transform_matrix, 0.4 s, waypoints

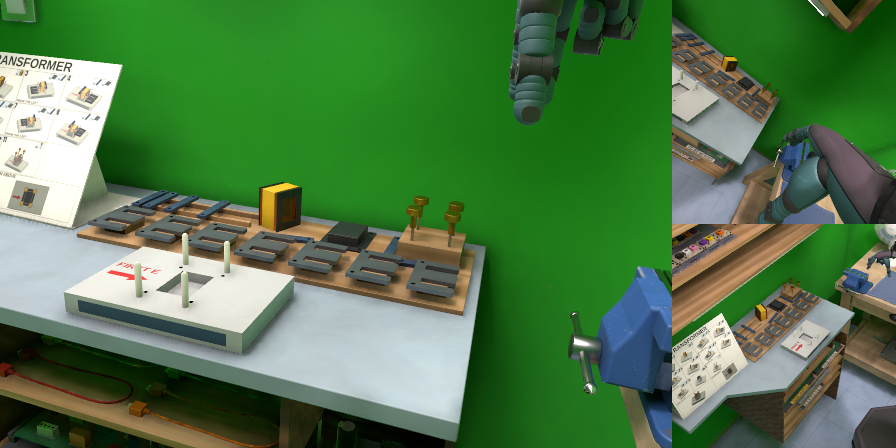R 441 -192 327, 0 0 -100, 100 0 0, 96, tips 15 -12 123, 24 105 124, 6 106 125, -10 39 71, -22 39 63. Base. Camera 63 -188 361, 89 29 -34, 33 -94 6
matrix: 0.000 1.000 -0.001 0.441 1.000 0.000 0.000 -0.192 0.000 -0.001 -1.000 0.327; gripper: 0.096; thumb: 0.015 -0.012 0.123; index: 0.024 0.105 0.124; middle: 0.006 0.106 0.125; ring: -0.010 0.039 0.071; little: -0.022 0.039 0.063
base: 0.000 0.000 0.000

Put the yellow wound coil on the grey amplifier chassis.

matrix: -0.001 1.000 -0.001 0.438 1.000 0.001 -0.001 -0.194 -0.001 -0.001 -1.000 0.328; middle: 0.005 0.106 0.125; ring: -0.010 0.040 0.066; little: -0.021 0.039 0.060
base: 0.011 0.010 0.000
